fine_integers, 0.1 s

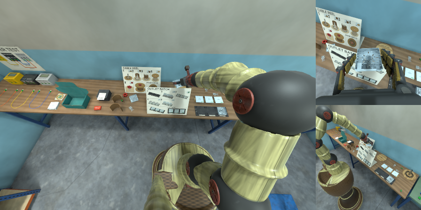R 634 33 1243, 64 18 -75, 34 -94 6, 85. Base. Camera 43 193 1878, 50 1 -87, 3 -100 0
63447,3321,124291,-28277,-5327,-10821,8476,0,0,0

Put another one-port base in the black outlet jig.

62461,-3045,123293,-28138,-4597,-10972,7623,-2,-16,0
